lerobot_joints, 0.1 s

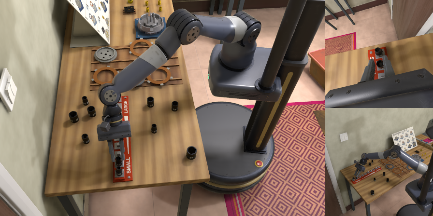R joints -44 69 39 41 59 98, 491 581 67, -19 61 -77, 95 31 1, 23. Torso joints 511. Base. Camera 280 1109 1045, 7 -61 -79, -99 -12 1
{"j1.pos": -43.9, "j2.pos": 68.9, "j3.pos": 38.8, "j4.pos": 40.9, "j5.pos": 59.0, "j6.pos": 98.1, "grip.pos": 21, "t1.pos": 511.4, "forward.pos": 0.0, "left.pos": 0.0, "turn_left.pos": 0.0}

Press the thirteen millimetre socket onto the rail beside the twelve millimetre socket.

{"j1.pos": -43.7, "j2.pos": 64.1, "j3.pos": 45.8, "j4.pos": 41.8, "j5.pos": 56.6, "j6.pos": 97.8, "grip.pos": 40, "t1.pos": 511.5, "forward.pos": -0.2, "left.pos": 0.0, "turn_left.pos": 0.0}
